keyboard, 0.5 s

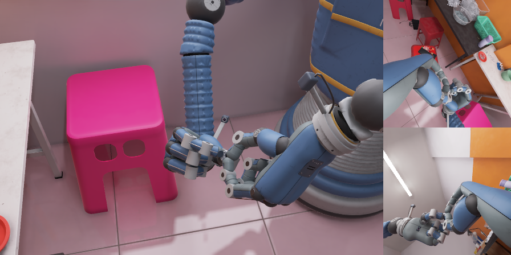R 58 699 514, 52 -52 -68, -79 -59 -15, 0, tips 28 63 176, 35 87 179, 11 72 102, -19 68 91. L 70 695 508, -59 53 60, 27 -58 77, 0, tips 30 -64 175, 34 -84 177, 11 -70 109, -18 -67 97. Camera 1573, -1 76 65, 100 1 0

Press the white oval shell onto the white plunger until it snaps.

R> d5 r4 s5 thumb 1 0 -1 L> middle 0 -1 -4 ring 0 -2 -5
